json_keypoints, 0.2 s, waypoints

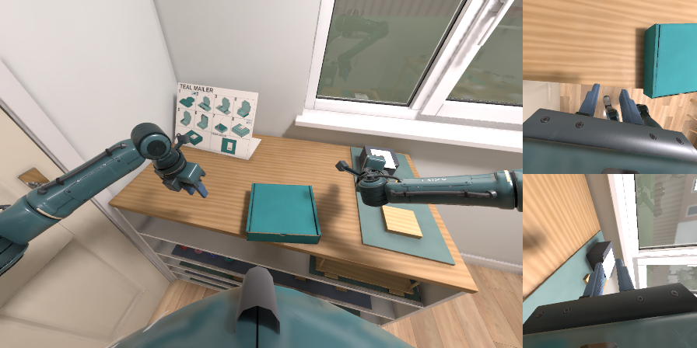R 596 -361 1011, 87 -39 -31, 30 -10 95, 22. L 485 181 1002, 18 -19 -96, -36 -93 11, 36. Base. Camera 112 -1 1420, 73 -1 -68, -1 -100 0
{"right": {"points": [491.5, -314.3, 1048.2, 589.2, -358.7, 990.5, 601.9, -362.9, 1030.8]}, "left": {"points": [463.2, 204.1, 1117.7, 474.7, 155.2, 1005.2, 495.1, 207.2, 998.7]}, "base": [0.0, 0.0, 0.000]}

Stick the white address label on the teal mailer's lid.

{"right": {"points": [518.5, -354.2, 1049.8, 612.0, -409.2, 994.2, 623.4, -414.4, 1034.7]}, "left": {"points": [463.2, 203.9, 1117.3, 474.8, 155.0, 1004.7, 495.1, 207.0, 998.3]}, "base": [0.0, -0.1, 0.000]}
